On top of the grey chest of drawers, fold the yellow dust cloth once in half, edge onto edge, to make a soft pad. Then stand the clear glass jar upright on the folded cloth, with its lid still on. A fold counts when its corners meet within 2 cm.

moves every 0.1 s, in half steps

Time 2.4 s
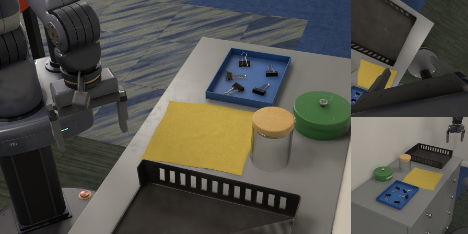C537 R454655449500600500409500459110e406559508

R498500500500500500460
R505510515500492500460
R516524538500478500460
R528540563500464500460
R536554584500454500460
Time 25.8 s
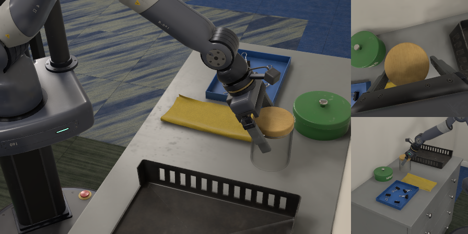C537 R545688486548587487473500404110e452583512

R515532495
R506512499
hold
hold
R498498500500500500460
R498498500500500500460
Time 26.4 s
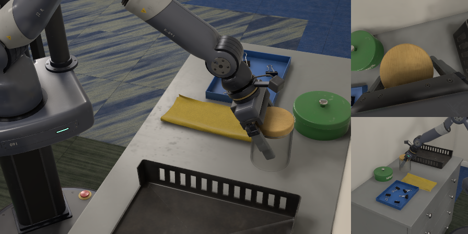C537 R546690486548587487473500404104e455586511

R498498500500500500460
R498498500500500500460
R498498500500500500460
R498498500500500500490
R498496500500500500490
R498488500500500500490
R498478502
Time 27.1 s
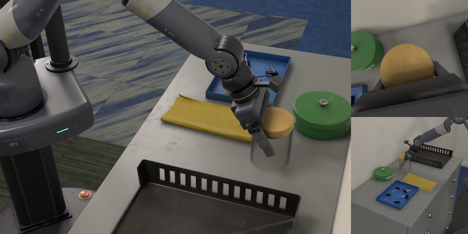C537 R546690486548587487473500404090e455586511

R496464504
R493458505
R493468505
hold
hold
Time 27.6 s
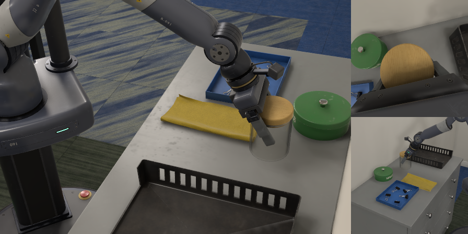C537 R546683487548587487473500404090e452582512

hold
R484492517500498500500
R470490535500494500500
R454488556498492498500
R447490569500490498500
R443492575500488500500
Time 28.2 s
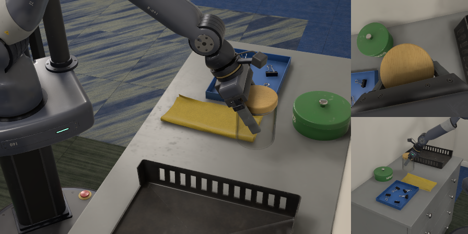C537 R539682496549586489478500403090e446576517

R441496573500488502500
R441496573500488500500
R441498575500486500500
R441506573500486500500
R445516569502486500500
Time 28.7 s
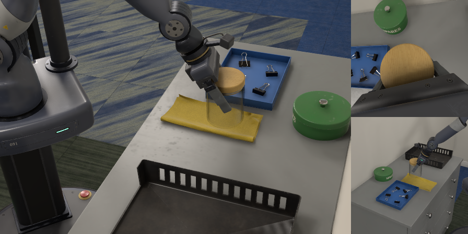C537 R521683518550586495491499400090e437568525

R459522550502488500500
R473522530
R487514515500498500500
R496502504500498500500
R498496500
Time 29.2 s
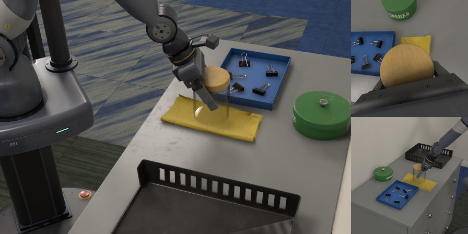C537 R515688526550587498497500400090e436568528

hold
hold
R498502500
R498506500
R498508500
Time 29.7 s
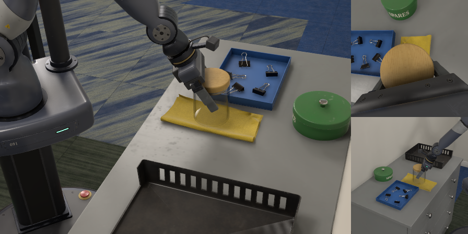C537 R515689526550587499497500400090e437569528

R498508500
R498508500
R498508500
R496508500
R498496500
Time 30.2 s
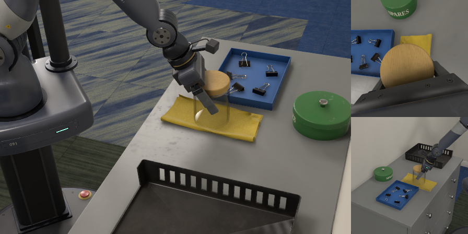C537 R515690526550586498497500400090e439570528

hold
hold
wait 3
R496500498500500500520
hold
hold
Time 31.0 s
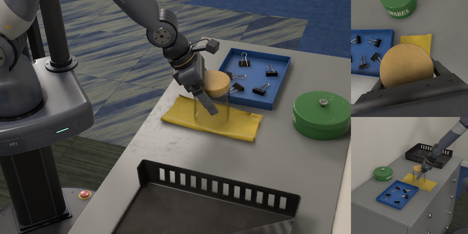C537 R515690525550587498497500400099e439570528

R498498500
hold
hold
R494490499
R484474500
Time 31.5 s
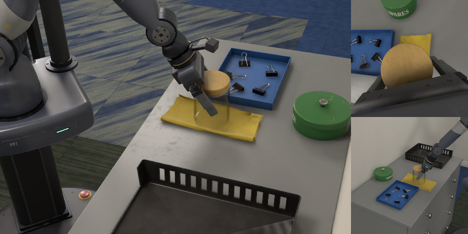C537 R515690526550587498497500400110e438569528

R474452501
R466432501
R462420500
R460416500
R466422501
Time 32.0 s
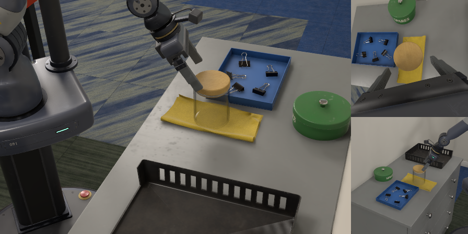C537 R506671526550587499497500400110e418560528

R472432501
R482452500
R492480499
R498496500
hold
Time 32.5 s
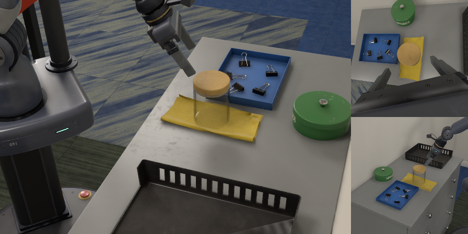C537 R502661526550587499497500400110e407557529

hold
hold
hold
hold
hold
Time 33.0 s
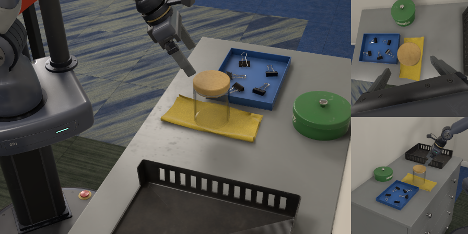C537 R502661526550587499497500400110e407557529

done
